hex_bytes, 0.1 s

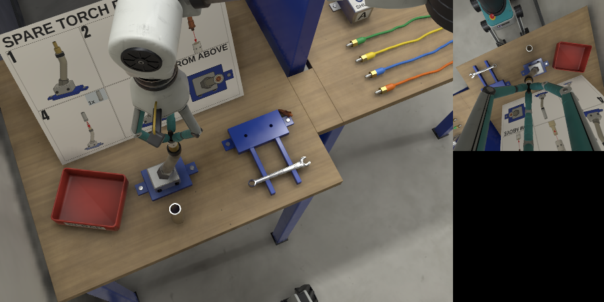R -87 768 333, 0 100 0, -87 0 49, 6, tips 0 -9 200, 9 5 200, -8 5 199. Camera 980, 1 93 37, 100 -1 0

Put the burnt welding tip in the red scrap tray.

800800800800800800FFF800800800800800800800800800
